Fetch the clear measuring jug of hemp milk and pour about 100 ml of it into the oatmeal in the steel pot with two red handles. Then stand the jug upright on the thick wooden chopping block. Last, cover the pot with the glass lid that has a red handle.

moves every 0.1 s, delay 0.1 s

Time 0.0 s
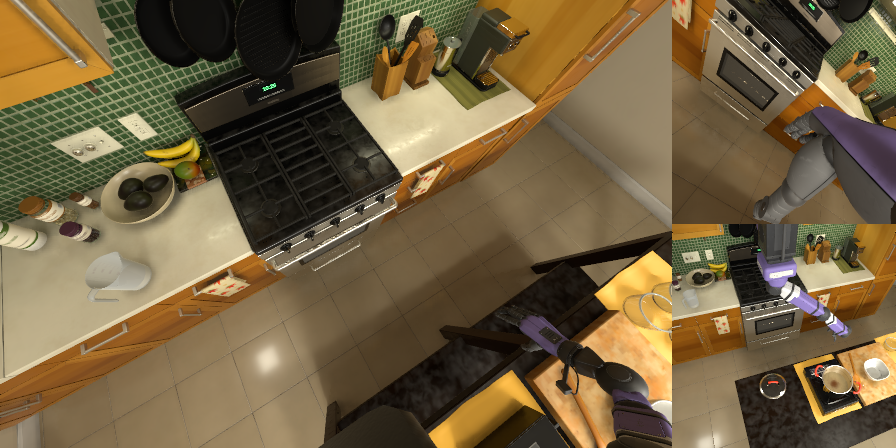C569 R642701237500600501451500587093t515490622i521603619m504605623r487605619l472601598e605599196 E471569

hold
E508499
E527497
E557493
E590488
E621484
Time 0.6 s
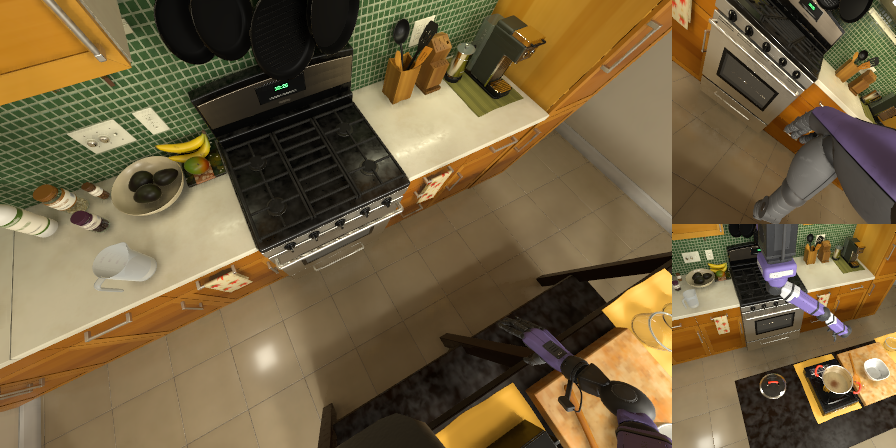C568 R642701225500600500458500591093t515490622i521603619m504605623r487605619l472601598e601599187 E476568

E644481
E660480
E666479
E662480
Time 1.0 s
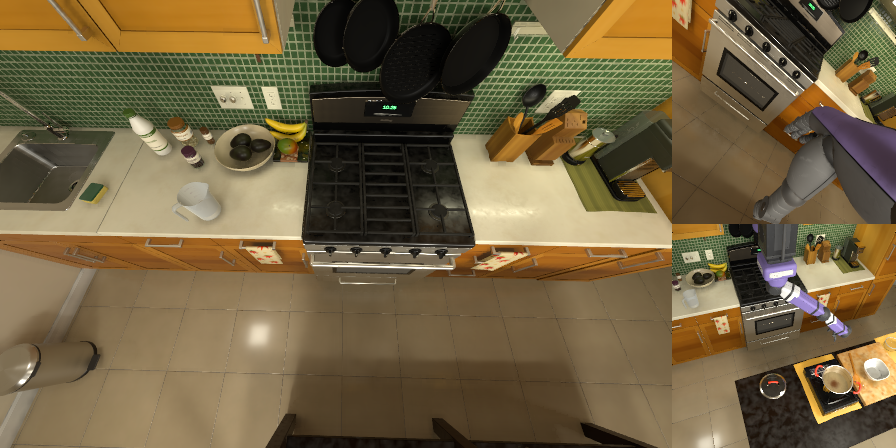C564 R616702152501600500511500599093t515490622i521603619m504605623r487605619l472601598e561600141 E506564

E648481
E625484
E595488
E560492
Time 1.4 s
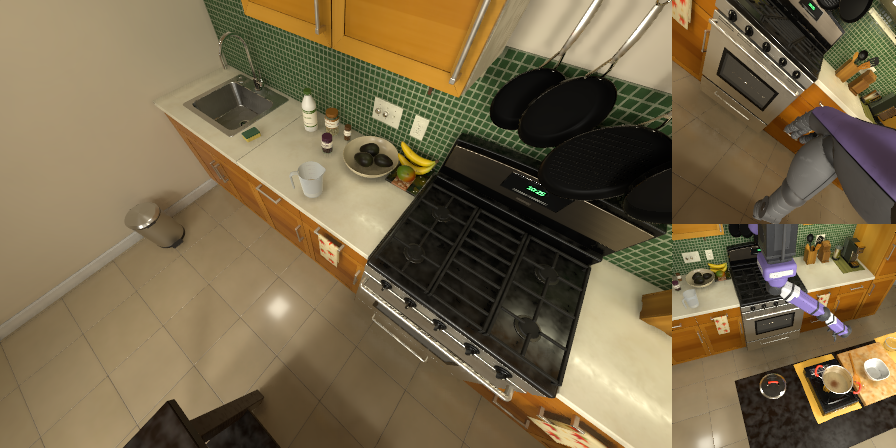C560 R552703100501600500563500578093t515490622i521603619m504605623r487605619l472601598e500601121 E539560

hold
hold
hold
hold
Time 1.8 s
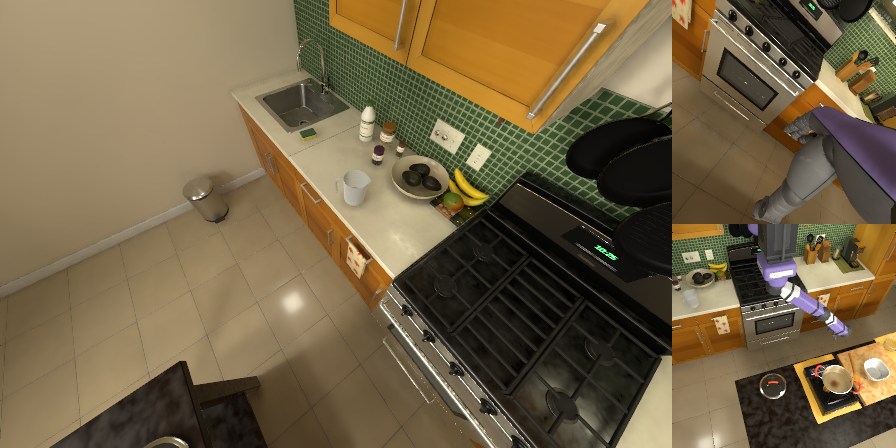C558 R514704091501600500581500558093t515490622i521603619m504605623r487605619l472601598e470602124 E555558

hold
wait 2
B505500503
B515500510
B528500520
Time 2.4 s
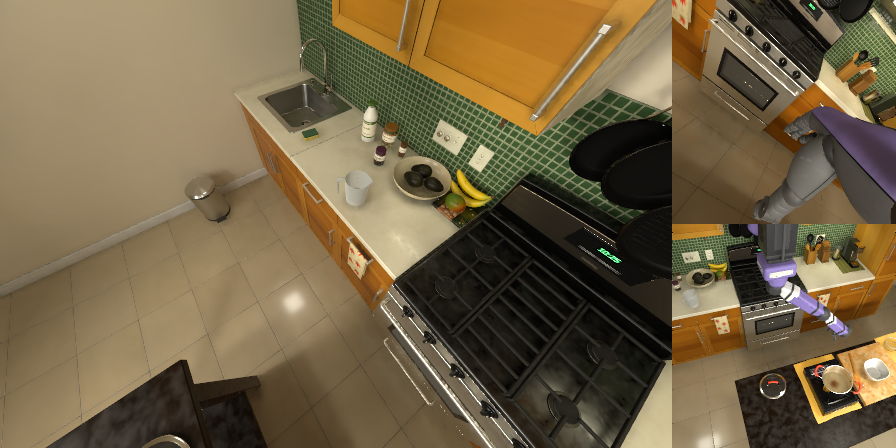C558 R514703090500600500582500558093t515490622i521603619m504605623r487605619l472601598e468602124 E555558

B540500529
B551499536
B559497542
B565495546
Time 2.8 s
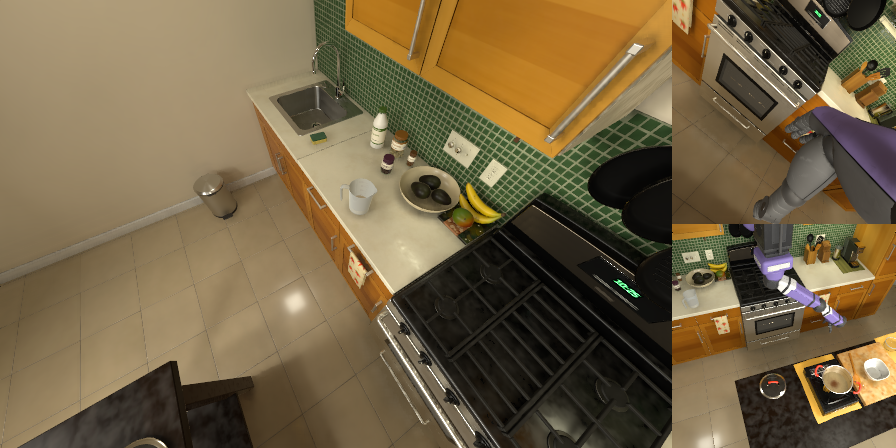C558 R514704091501600500582500558093t515490622i521603619m504605623r487605619l472601598e465602122 E555558

B568493548
B569491549
B566489547
B560487544
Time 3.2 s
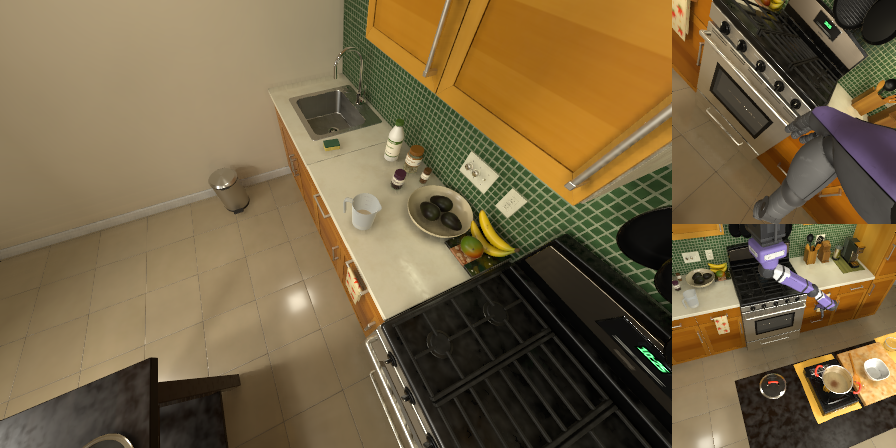C558 R514704090501600500582500558093t515490622i521603619m504605623r487605619l472601598e469602124 E555558

B551487538
B542488531
B531491523
B519494514
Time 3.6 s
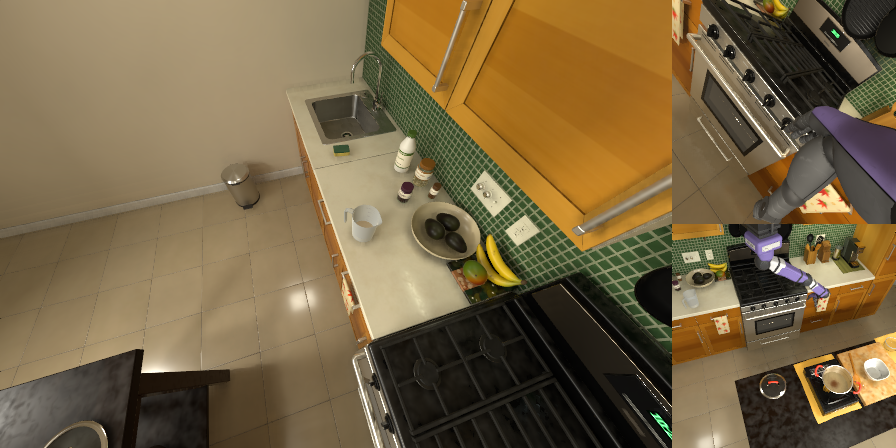C558 R514704091500600500582500558093t515490622i521603619m504605623r487605619l472601598e469602124 E555558

hold
hold
hold
hold
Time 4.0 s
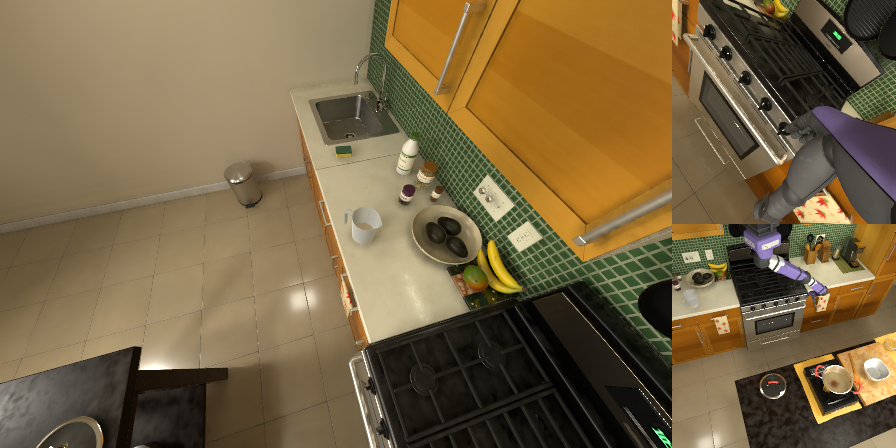C558 R514704090500600500582500558093t515490622i521603619m504605623r487605619l472601598e469602124 E555558

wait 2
Rt500498500i500503499m500501500
Rt500490498i500511495m500507497r500503498l500501499
Rt498482493i500520488m500512493r500507496l499507496
Rt499479487i500522483m500518487r500522486l498515488
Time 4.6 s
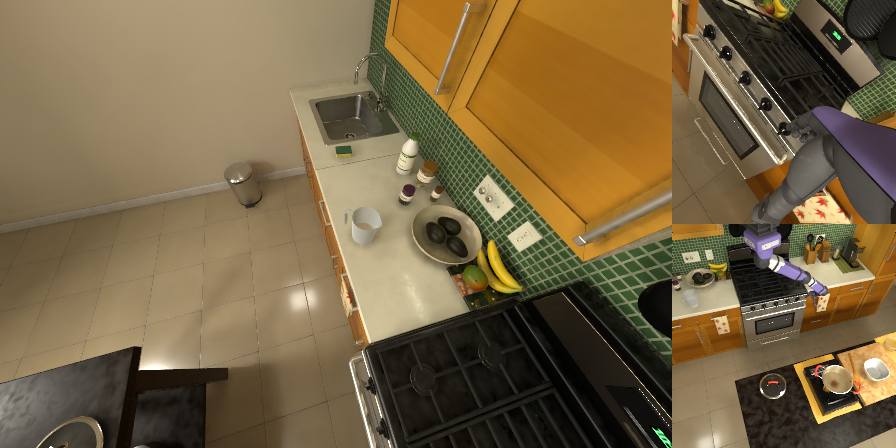C558 R514704091501600500582500558093t515487622i521607618m504607622r487606619l472602598e469602124 E555558

Rt500483485m500517485r500521485l498516485
Ri500509490r500518485l498514485
Rt501496494i500503495m500509492r500508492
Ri500501498m500505496r500504496l499504494
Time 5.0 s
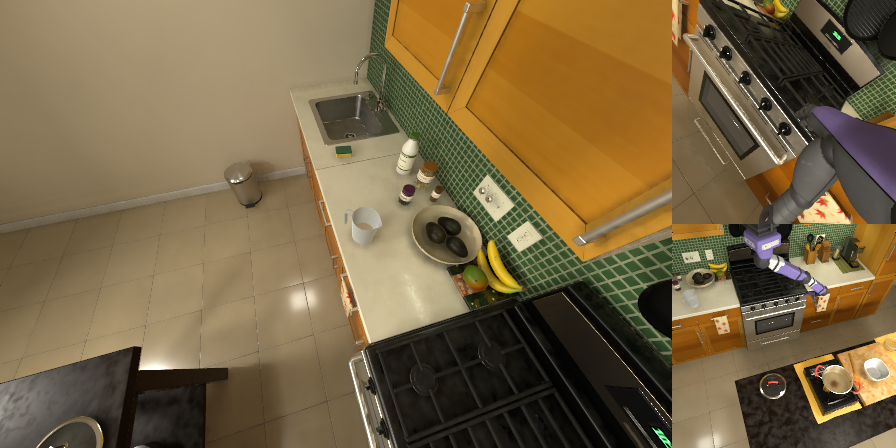C558 R514704091501600500582500558093t514464606i521629601m504627607r487629603l469619583e469602124 E555558

Rl499503496
hold
R500501502500499499500
R500503505499498497500
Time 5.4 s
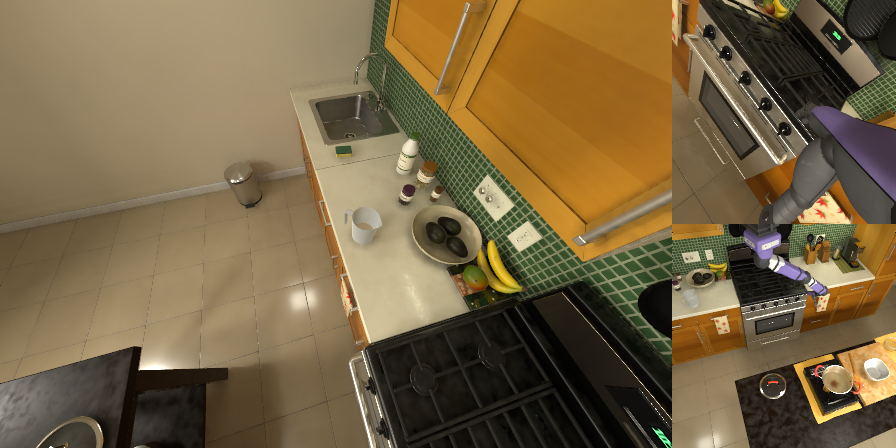C558 R514704091501600500582500558093t514463605i521630599m504632603r487633600l468624576e469602124 E555558

R500506508499497496500
R501507510499497494500
R502509514499496492500
R502511517498495491500
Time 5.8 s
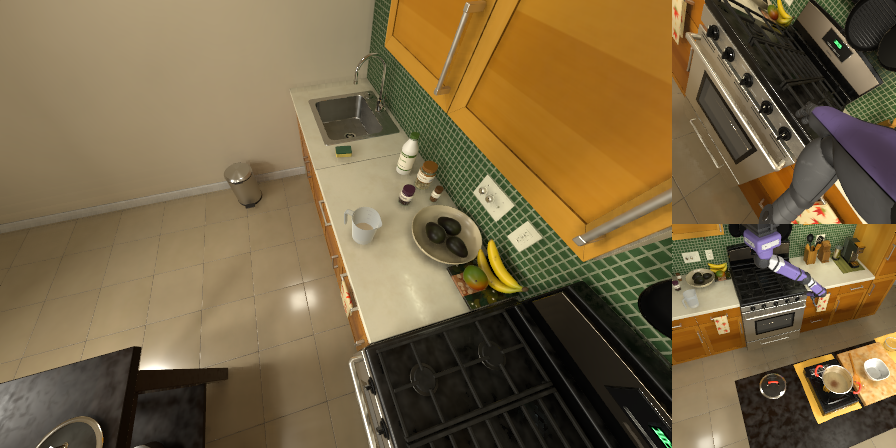C558 R514706094507600498579495561093t514463605i521630599m504632603r487633600l468624576e468603124 E555558

R503512520497494489500
R503511523496494487500
R504511526495494486500
R505510527494495484500
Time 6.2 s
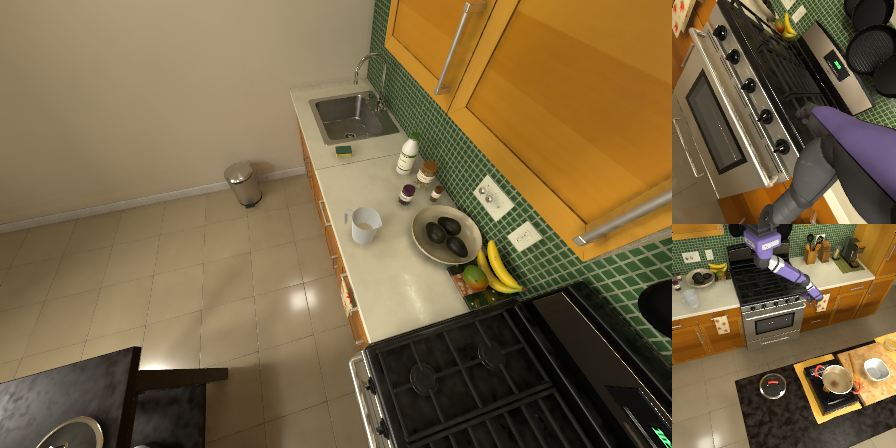C558 R516710102524597495572486568093t514463605i521630599m504632603r487633600l468624576e466606126 E555558

R506509530494495483500
R506508532493496482500
R509505531491498481500
R508503532490500481500
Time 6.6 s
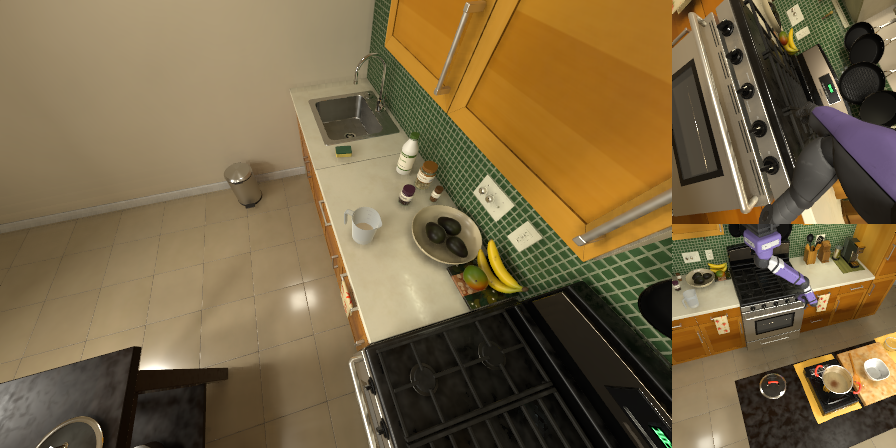C558 R519713112543589489564478573093t514463605i521630599m504632603r487633600l468624576e462608127 E555558

R508501533489501481500
R509501548493504482500
R508507581511507486500
R507509610532506493500
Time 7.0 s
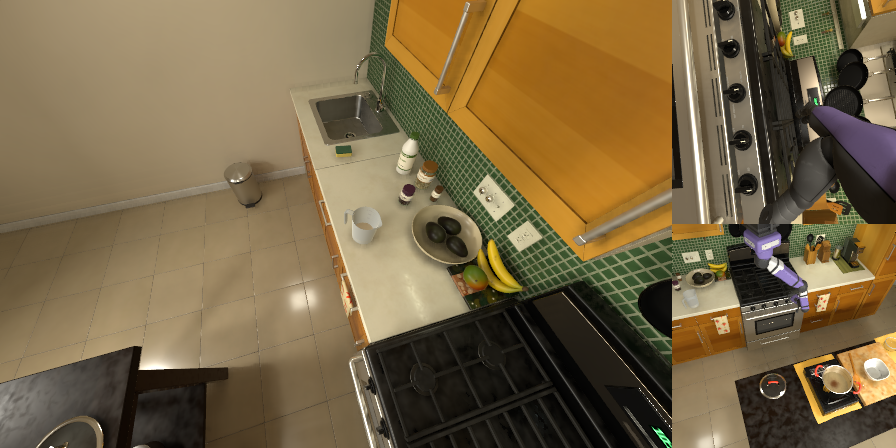C558 R524714131566572477559469574093t514463605i521630599m504632603r487633600l468624576e457613131 E555558

R505507621544504498500
R503502618546502502500
R501499617544500504500
R500494613542499505500
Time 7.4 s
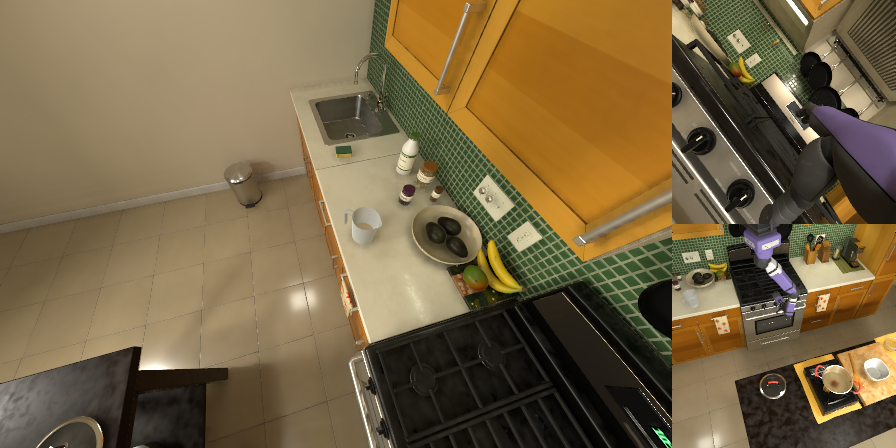C558 R525716180567573517562433541093t514463605i521630599m504632603r487633600l468624576e456628145 E555558

R500487611542499505500
R499479609542498506500
R500474605540498506500
R502475600535499508500
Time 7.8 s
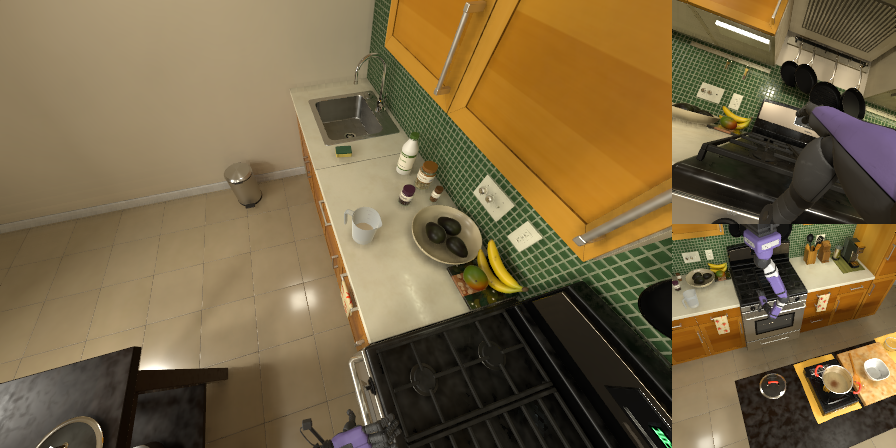C558 R525709226561555557568426499093t514463605i521630599m504632603r487633600l468624576e456640164 E555558

R505481597528501512500
R506485596523502515500
R506484594519501516500
R505479594517500516500
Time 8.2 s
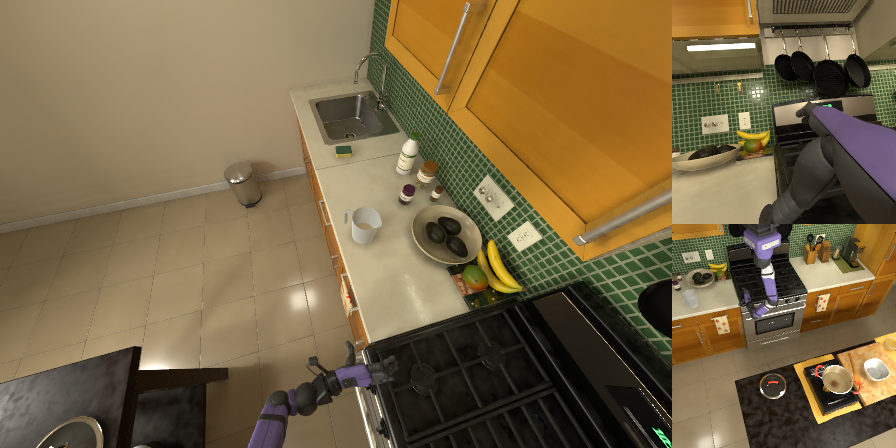C558 R527701267554539574578445472093t514463605i521630599m504632603r487633600l468624576e457648185 E555558

R504472589516498515500
R502467587515497513500
R502462581514496512500
R501459576513495511500
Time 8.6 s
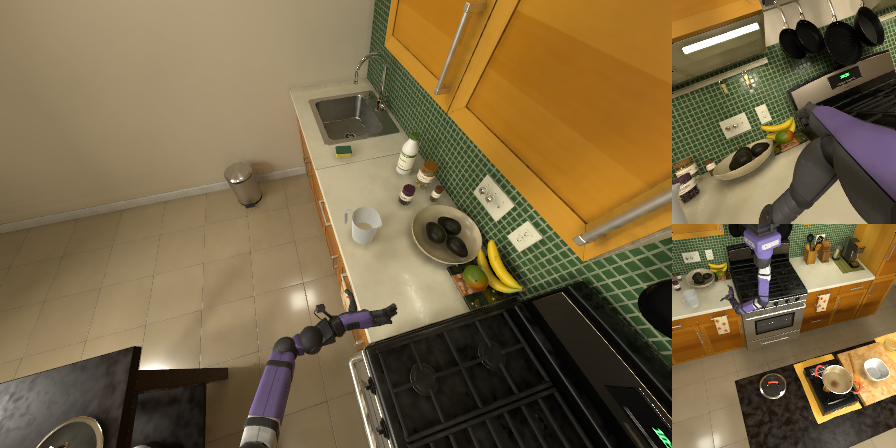C558 R528691299546532582587466464093t514463605i521630599m504632603r487633600l468624576e458650206 E555558

R501456568512495510500
R500455561510495508500
R499455555509495507500
R499457548509495506500
